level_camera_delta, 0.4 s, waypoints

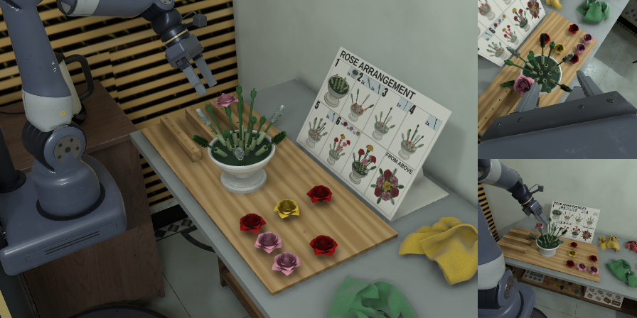R -121 707 1289, 47 82 -32, -21 -25 -94, 76. Base. Camera 1841, -4 58 81, 100 6 0

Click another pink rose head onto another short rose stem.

R528542361511541496500 B500500500
